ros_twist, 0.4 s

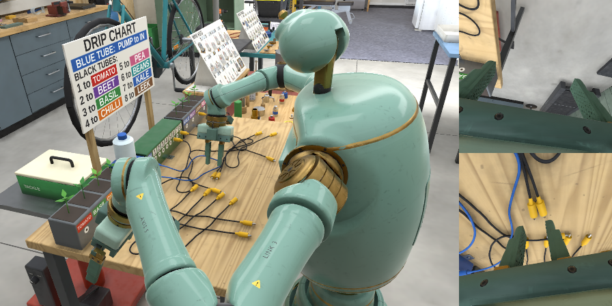R 450 -193 62, -1 32 -95, -100 -3 0, 30. L 458 360 166, 43 -1 -90, 0 100 -1, 110. Base. Camera 63 799 692, 28 -83 -49, -95 -31 -2

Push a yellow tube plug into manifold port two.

right_twist: {linear: {x: 0.003, y: 0.074, z: -0.014}, angular: {x: 0.00, y: 0.00, z: -0.12}}
right_gripper: {position: 0.020}
left_twist: {linear: {x: 0.000, y: 0.000, z: 0.000}, angular: {x: 0.00, y: 0.00, z: 0.00}}
left_gripper: {position: 0.110}
cmd_vel: {linear: {x: 0.000, y: 0.000}, angular: {z: 0.000}}
